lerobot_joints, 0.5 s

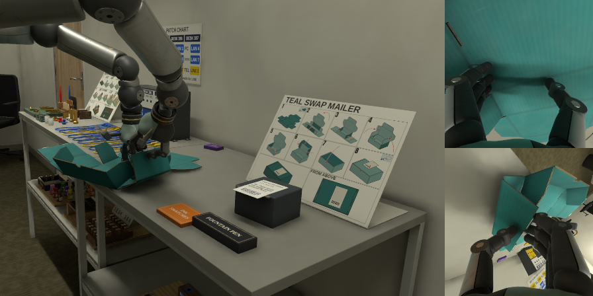R joints 104 45 -124 97 -30 28 21, 568 -122 106, 3 63 -78, -66 60 46, 9, tips 0 -11 142, 23 19 146, 0 16 146, -23 16 145. L joints 95 3 -117 68 -66 14 65, 595 21 21, 1 0 -100, 3 100 0, 90, tips 0 56 145, 23 -53 146, 0 -52 147, -23 -58 147. Torso joints 752. Base. Camera 82 -1060 367, 61 76 -22, 78 -62 4
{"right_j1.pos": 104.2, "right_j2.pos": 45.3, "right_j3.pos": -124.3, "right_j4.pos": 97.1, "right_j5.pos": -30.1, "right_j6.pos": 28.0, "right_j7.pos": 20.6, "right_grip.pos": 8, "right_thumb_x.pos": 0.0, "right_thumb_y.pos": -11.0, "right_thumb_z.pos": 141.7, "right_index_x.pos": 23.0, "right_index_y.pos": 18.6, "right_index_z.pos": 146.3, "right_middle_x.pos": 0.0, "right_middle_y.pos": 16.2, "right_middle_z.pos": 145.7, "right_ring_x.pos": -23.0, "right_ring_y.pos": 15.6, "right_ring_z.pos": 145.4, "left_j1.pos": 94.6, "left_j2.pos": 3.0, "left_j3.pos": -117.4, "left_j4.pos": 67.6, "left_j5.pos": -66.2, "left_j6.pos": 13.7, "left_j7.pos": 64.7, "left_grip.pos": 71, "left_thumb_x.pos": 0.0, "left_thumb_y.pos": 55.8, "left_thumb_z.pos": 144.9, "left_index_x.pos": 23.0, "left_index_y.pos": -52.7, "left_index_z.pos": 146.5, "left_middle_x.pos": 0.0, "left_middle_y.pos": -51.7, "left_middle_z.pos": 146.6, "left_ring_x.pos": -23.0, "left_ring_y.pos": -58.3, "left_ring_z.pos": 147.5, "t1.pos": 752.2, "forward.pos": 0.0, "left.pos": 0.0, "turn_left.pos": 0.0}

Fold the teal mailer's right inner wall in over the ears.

{"right_j1.pos": 104.0, "right_j2.pos": 44.8, "right_j3.pos": -124.3, "right_j4.pos": 96.1, "right_j5.pos": -30.1, "right_j6.pos": 28.8, "right_j7.pos": 20.4, "right_grip.pos": 12, "right_thumb_x.pos": 0.0, "right_thumb_y.pos": -16.0, "right_thumb_z.pos": 144.1, "right_index_x.pos": 23.0, "right_index_y.pos": 17.6, "right_index_z.pos": 146.3, "right_middle_x.pos": 0.0, "right_middle_y.pos": 16.5, "right_middle_z.pos": 146.5, "right_ring_x.pos": -23.0, "right_ring_y.pos": 17.3, "right_ring_z.pos": 146.5, "left_j1.pos": 93.5, "left_j2.pos": 1.8, "left_j3.pos": -118.4, "left_j4.pos": 65.5, "left_j5.pos": -66.1, "left_j6.pos": 14.2, "left_j7.pos": 63.8, "left_grip.pos": 58, "left_thumb_x.pos": 0.0, "left_thumb_y.pos": 50.4, "left_thumb_z.pos": 145.3, "left_index_x.pos": 23.0, "left_index_y.pos": -50.4, "left_index_z.pos": 146.4, "left_middle_x.pos": 0.0, "left_middle_y.pos": -50.9, "left_middle_z.pos": 147.0, "left_ring_x.pos": -23.0, "left_ring_y.pos": -59.2, "left_ring_z.pos": 147.3, "t1.pos": 750.6, "forward.pos": 0.1, "left.pos": -0.1, "turn_left.pos": 0.0}
